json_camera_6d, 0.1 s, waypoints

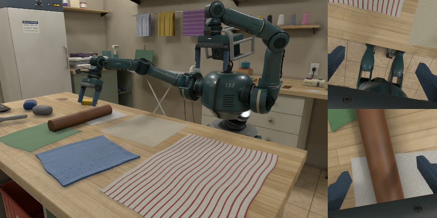R -382 -34 1186, -25 97 -5, -80 -18 58, 101. L 189 -172 961, 0 96 28, -78 -18 59, 110. Base. Camera 398, 0 -96 -28
{"right": {"position": [-0.382, -0.034, 1.186], "rotation": [-0.551, -0.185, -0.814, -0.796, -0.177, 0.579], "gripper": 0.101}, "left": {"position": [0.189, -0.172, 0.961], "rotation": [-0.620, 0.220, -0.753, -0.785, -0.177, 0.594], "gripper": 0.110}, "base": [0.000, 0.000, 0.000]}

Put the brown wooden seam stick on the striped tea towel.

{"right": {"position": [-0.383, -0.027, 1.185], "rotation": [-0.549, -0.185, -0.815, -0.797, -0.176, 0.577], "gripper": 0.098}, "left": {"position": [0.189, -0.172, 0.961], "rotation": [-0.620, 0.220, -0.753, -0.785, -0.177, 0.594], "gripper": 0.110}, "base": [0.000, 0.000, 0.000]}
